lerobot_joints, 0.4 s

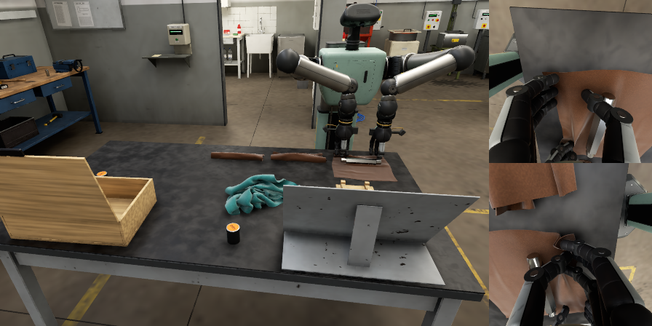R joints 109 22 -114 124 -66 5 16, 400 -74 20, 0 1 -100, -99 12 0, 0, tips 0 -6 145, 23 -6 142, 0 10 148, -23 -9 142. L joints 109 22 -115 118 -67 10 -3, 419 84 19, -5 1 -100, 99 -12 -5, 36, tips 0 26 145, 23 -26 147, 0 -27 147, -23 -29 147. Torso joints 689. Base. Camera 1741 -428 666, -88 -7 -46, -6 100 -3
{"right_j1.pos": 108.8, "right_j2.pos": 22.2, "right_j3.pos": -113.9, "right_j4.pos": 124.0, "right_j5.pos": -66.1, "right_j6.pos": 5.1, "right_j7.pos": 16.4, "right_grip.pos": 0, "right_thumb_x.pos": 0.0, "right_thumb_y.pos": -6.2, "right_thumb_z.pos": 145.1, "right_index_x.pos": 23.0, "right_index_y.pos": -5.6, "right_index_z.pos": 141.9, "right_middle_x.pos": 0.0, "right_middle_y.pos": 9.7, "right_middle_z.pos": 148.0, "right_ring_x.pos": -23.0, "right_ring_y.pos": -9.0, "right_ring_z.pos": 142.0, "left_j1.pos": 109.0, "left_j2.pos": 22.2, "left_j3.pos": -115.2, "left_j4.pos": 118.4, "left_j5.pos": -66.6, "left_j6.pos": 10.1, "left_j7.pos": -3.0, "left_grip.pos": 29, "left_thumb_x.pos": 0.0, "left_thumb_y.pos": 26.4, "left_thumb_z.pos": 144.7, "left_index_x.pos": 23.0, "left_index_y.pos": -26.3, "left_index_z.pos": 147.0, "left_middle_x.pos": 0.0, "left_middle_y.pos": -27.3, "left_middle_z.pos": 146.9, "left_ring_x.pos": -23.0, "left_ring_y.pos": -28.9, "left_ring_z.pos": 147.0, "t1.pos": 688.8, "forward.pos": 0.0, "left.pos": 0.0, "turn_left.pos": 0.0}

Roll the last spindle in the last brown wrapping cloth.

{"right_j1.pos": 108.6, "right_j2.pos": 22.2, "right_j3.pos": -114.1, "right_j4.pos": 123.9, "right_j5.pos": -66.1, "right_j6.pos": 4.9, "right_j7.pos": 16.4, "right_grip.pos": 0, "right_thumb_x.pos": 0.0, "right_thumb_y.pos": 14.4, "right_thumb_z.pos": 132.8, "right_index_x.pos": 23.0, "right_index_y.pos": -6.2, "right_index_z.pos": 141.5, "right_middle_x.pos": 0.0, "right_middle_y.pos": -7.6, "right_middle_z.pos": 141.4, "right_ring_x.pos": -23.0, "right_ring_y.pos": -9.8, "right_ring_z.pos": 140.7, "left_j1.pos": 108.6, "left_j2.pos": 22.1, "left_j3.pos": -115.4, "left_j4.pos": 118.1, "left_j5.pos": -66.4, "left_j6.pos": 9.7, "left_j7.pos": -3.2, "left_grip.pos": 27, "left_thumb_x.pos": 0.0, "left_thumb_y.pos": 27.0, "left_thumb_z.pos": 144.9, "left_index_x.pos": 23.0, "left_index_y.pos": -25.6, "left_index_z.pos": 147.1, "left_middle_x.pos": 0.0, "left_middle_y.pos": -25.5, "left_middle_z.pos": 146.4, "left_ring_x.pos": -23.0, "left_ring_y.pos": -25.9, "left_ring_z.pos": 146.3, "t1.pos": 688.6, "forward.pos": 0.0, "left.pos": -0.1, "turn_left.pos": 0.0}
